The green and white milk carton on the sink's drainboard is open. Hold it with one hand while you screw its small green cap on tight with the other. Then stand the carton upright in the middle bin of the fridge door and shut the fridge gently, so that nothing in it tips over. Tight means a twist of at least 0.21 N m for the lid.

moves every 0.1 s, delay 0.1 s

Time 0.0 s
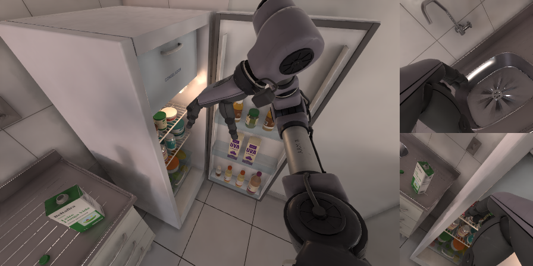C544 R505566323500600500409500542096t515488623i526605624m505606625r484606622l460602603e568574353 L355594179500600500591500458096t515512623i526395624m505394625r484394622l460398603e423610161

hold
Lt500502500i500498499m500499500
Lt500508497i501490495m500494497r500497499l500499500
Lt500517491i502480488m500487492r499489494l499494496
Lt500521487i503475482m500480486r498481487l498489492
Lt500518488i502479483m500480485r498479484l496482485
Lt500510492i501489488m500488490r499487489l496482483
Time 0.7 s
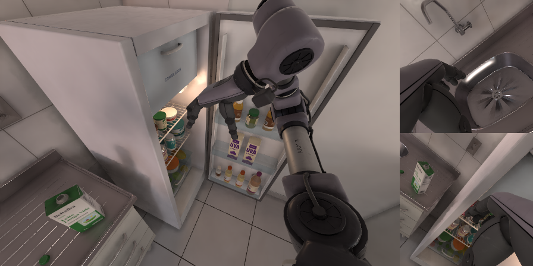C544 R505566323500600500409500542096t515488623i526605624m505606625r484606622l460602603e568574353 L355594179500600500591500458096t515531613i528375614m505378615r482380613l459392599e423610161

Lt500505495m500492492r499493494
Lm500496496r499495495l499495494
Ll499497495
hold
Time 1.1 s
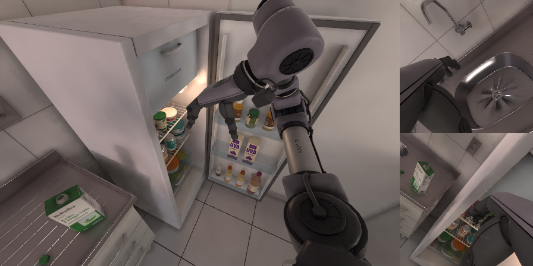C544 R505566323500600500409500542096t515488623i526605624m505606625r484606622l460602603e568574353 L355594179500600500591500458096t515537607i529368605m505368606r481369604l456377585e423610161

Rr501490501l500498501
Rr504458494l505476507 Ll500499499
Rr505436467l511447495
Rr504447447l512439467
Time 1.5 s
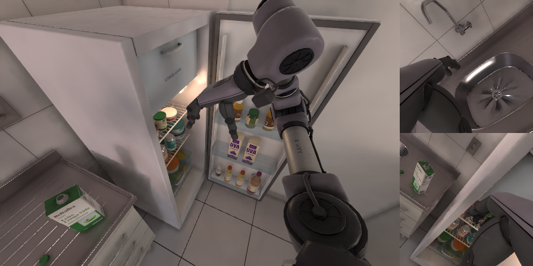C544 R505566323500600500409500542096t515488623i526605624m505606625r486579621l463589608e568574353 L355594179500600500591500458096t515538606i529367605m505367605r481367601l455375581e423610161

Rr501476456l508460453
Rr500496477l502488464
Rr500499493l499501484
Rr500500495l500501494
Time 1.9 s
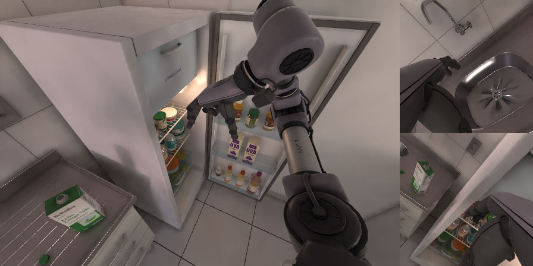C544 R505566323500600500409500542096t515488623i526605624m505606625r489540571l473537564e568574353 L355594179500600500591500458096t515538606i529367605m505367605r481367601l455375581e423610161

B498503505
B495510519
Rr500500499 B490519537
B485527552
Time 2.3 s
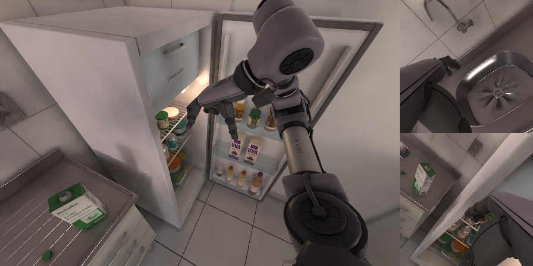C544 R505566323500600500409500542096t515488623i526605624m505606625r489540567l473538560e568574352 L355594180500600500591500458096t515538606i529367605m505367605r481367601l455375581e423610161

B481532560
B481533561
B484528554
B488521542
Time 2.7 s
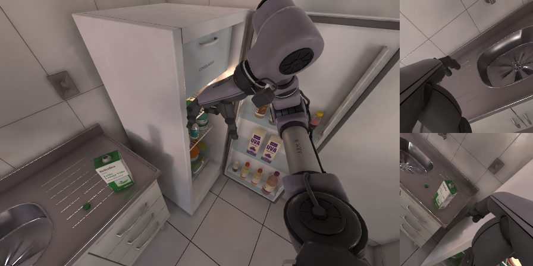C544 R505566323500600500409500542096t515488623i526605624m505606625r489540566l473538560e566574352 L355594179500600500591500458096t515538606i529367605m505367605r481367601l455375581e424610158

B492513526
hold
hold
hold
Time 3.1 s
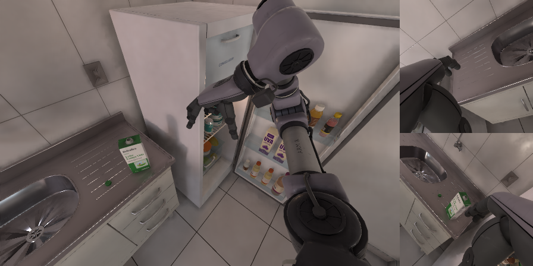C544 R505566323500600500409500542096t515488623i526605624m505606625r489540566l473538560e569574353 L355594179500600500591500458096t515538606i529367605m505367605r481367601l455375581e423610162

hold
hold
hold
hold
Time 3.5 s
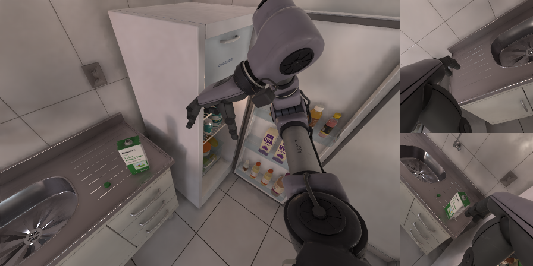C544 R505566323500600500409500542096t515488623i526605624m505606625r489540566l473538560e568574353 L355594179500600500591500458096t515538606i529367605m505367605r481367601l455375581e423610161

R492499497494500502500t500503501i500498501m500497500
R483498494487500505500t500506501i499494501m500494500
R473497491480501507500t500509501i499491501m500491500
R468495490474503508500t500510501i499490500m500489500
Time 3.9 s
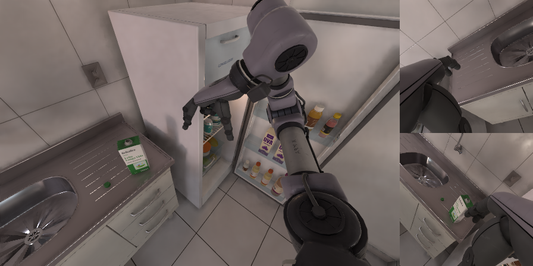C544 R502566321496599491409500542096t515490624i526603625m505604625r489540566l473538560e567576353 L355594179500600500591500458096t515538606i529367605m505367605r481367601l455375581e423610161

R465494489471503508500t500510500i499490500m500489500
R466494490470504508500t500511500i499490500m500489500
R467493492469504507500t500511500i499489500m500489500
R468493494469504505500t500511500i499489500m500489500
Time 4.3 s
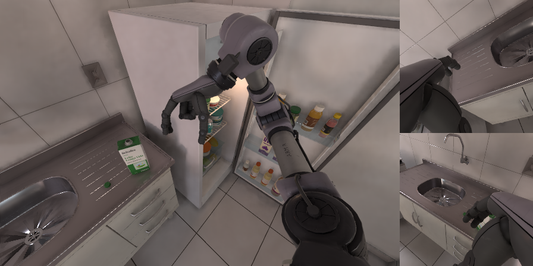C544 R485563315482583447411510544069t515505624i524588626m505589625r489540566l473538560e559585354 L355594179500600500591500458096t515538606i529367605m505367605r481367601l455375581e423610161

R468493495469504504500t500511500i499490500m500489500
R470494496470505503500i500498500m500497500r500500499l500500499
R472496498470504502500t500498500i500499500m500499500r500501500
R471496500469504502500t500499500i500498500m500498500r500501500
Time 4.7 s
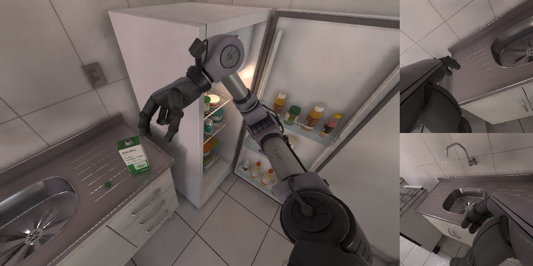C544 R473559312476554419412523542047t515516625i523578626m505578625r489540566l473538560e553593353 L355594179500600500591500458096t515538606i529367605m505367605r481367601l455375581e423610161

R472497502469504501500i500499500m500499500r500500501
R474498503469504500500t501514498i500494499m500494499r500500499l500500499
R475499505469503500500t500501500i500499500m500499500r500499500l500500501
R474499507469503500500t500503500i500498500m500498500l500500501
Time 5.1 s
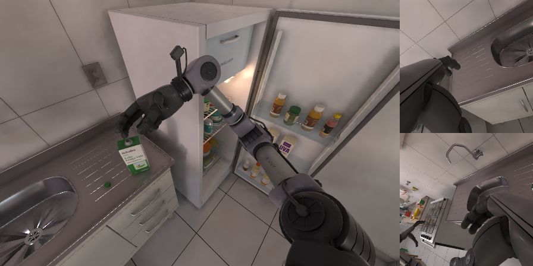C544 R459556312470505405414542530041t516520624i523575625m505576625r489540566l473538559e545608348 L355594179500600500591500458096t515538606i529367605m505367605r481367601l455375581e423610161

R475500508469503499500t499496500i500502500m500501500l500500501
R476501510469503499500t500499500i500501500m500501500
R478501512469503500500
R477502514469503500500
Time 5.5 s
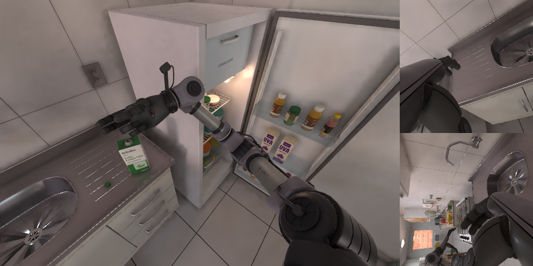C544 R449554316467467412415552513043t515518624i523576625m505576625r489540566l473538560e540617343 L355594179500600500591500458096t515538606i529367605m505367605r481367601l455375581e423610161

R478503516470502499500
R478504518469502499500
R479504519469503500500
R479505521469503500500
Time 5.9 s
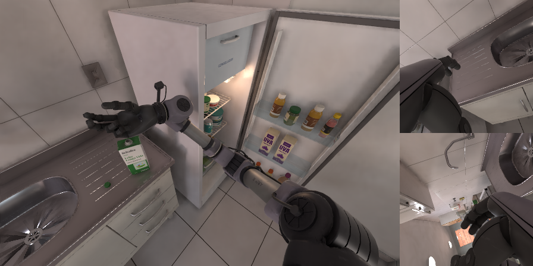C544 R439554324464431438416553490044t515518624i523577625m505576625r489540566l473538560e533629334 L355594179500600500591500458096t515538606i529367605m505367605r481367601l455375581e423610161

R479506522470502501500
R479508524469502501500
R479509524469502501500
R478509525469502501500
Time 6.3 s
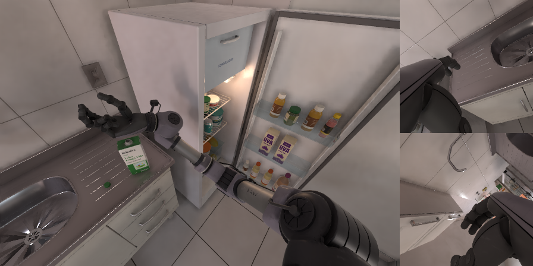C544 R429556337463409483414540468044t515518624i523577625m505576625r489540566l473538560e523639320 L355594179500600500591500458096t515538606i529367605m505367605r481367601l455375581e423610161

R477510525469502501500
R477511524469502500500
R480510520474501500500
R485507515481501501500
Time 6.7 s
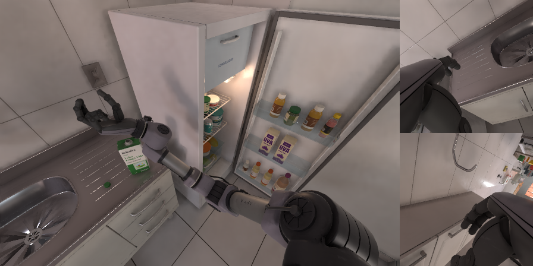C544 R419561349464410526413521455044t515518624i523577625m505576625r489540566l473538560e513642310 L355594179500600500591500458096t515538606i529367605m505367605r481367601l455375581e423610161

R492504508489501501500
R498501502496500500500
hold
hold
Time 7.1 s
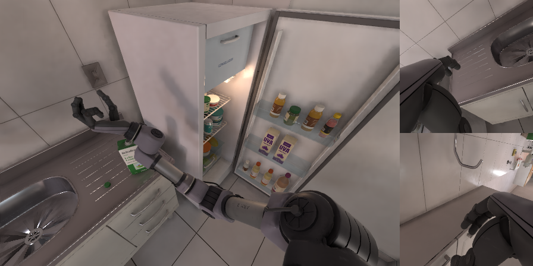C544 R416562353465414539413514453044t515518624i523577625m505576625r489540566l473538560e511642308 L355594179500600500591500458096t515538606i529367605m505367605r481367601l455375581e423610161

R500500500
hold
R499500502498500500500
R494502508492501500500
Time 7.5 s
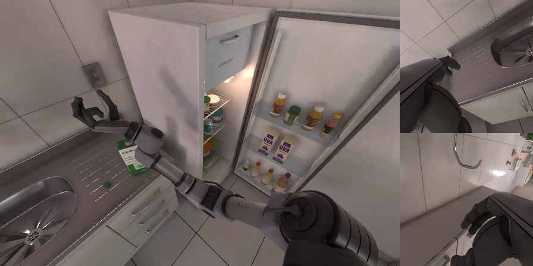C544 R416562353465415539413514453044t515518624i523577625m505576625r489540566l473538560e511642308 L355594179500600500591500458096t515538606i529367605m505367605r481367601l455375581e423610161

R486506519482501501500
R478512528470501501500
R469520532459500501500
R463530527453499500500
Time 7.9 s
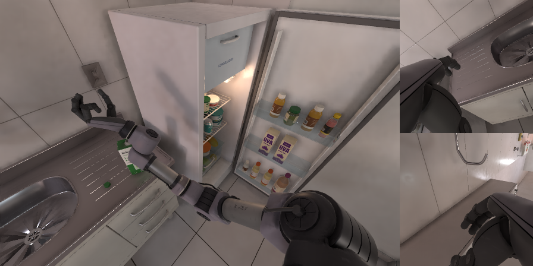C544 R409567364467432565412497452044t515518624i523577625m505576625r489540566l473538560e501638303 L355594179500600500591500458096t515538606i529367605m505367605r481367601l455375581e423610161

R458538516452498499500
R458540503454498499500
R461538493459498498500
R471530488469498497500
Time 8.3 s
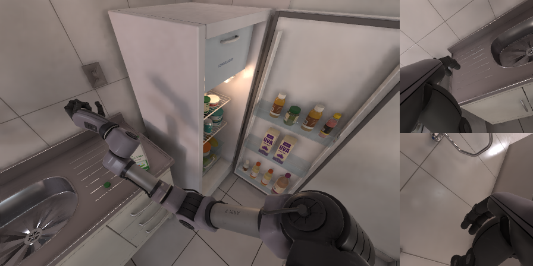C544 R393582371465482592413469461044t515518624i523577625m505576625r489540566l473538560e491633297 L355594179500600500591500458096t515538606i529367605m505367605r481367601l455375581e423610161

R482519489481498498500
R492508494492499499500
hold
hold
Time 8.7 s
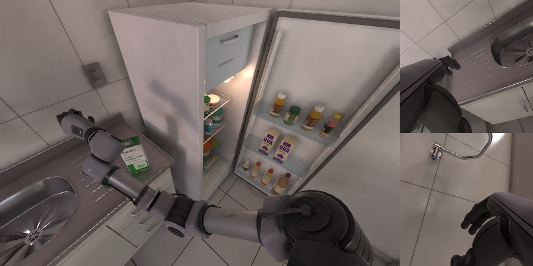C544 R385592367463511592413461470044t515518624i523577625m505576625r489540566l473538560e485628292 L355594179500600500591500458096t515538606i529367605m505367605r481367601l455375581e423610161

hold
hold
R496508499493500499500
R492517497484500498500
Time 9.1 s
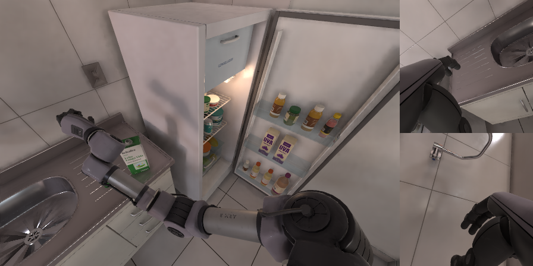C544 R384594367463516591413460471044t515518624i523577625m505576625r489540566l473538560e484628291 L355594179500600500591500458096t515538606i529367605m505367605r481367601l455375581e423610161

R489527494477501497500
R488536492472502496500
R491541489469502495500
R494542487470503495500
